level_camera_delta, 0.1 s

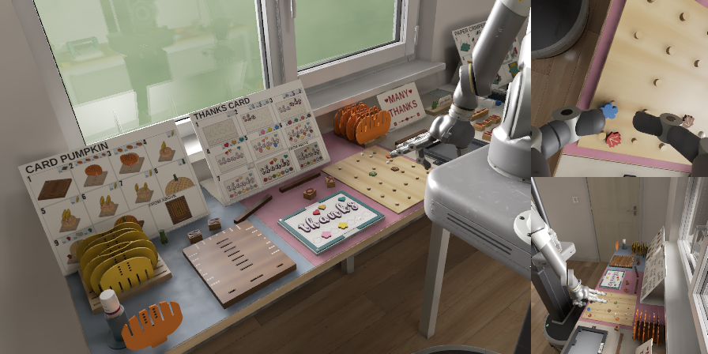R 430 643 1042, -27 96 2, -75 -23 62, 27, tips 0 -27 157, 30 122 159, 0 24 160, -30 125 157. Base. Camera 701, -5 51 86, 99 10 0

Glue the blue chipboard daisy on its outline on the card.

R507506503501502500499t500499500i500504496m500500500r500500500 B500500500
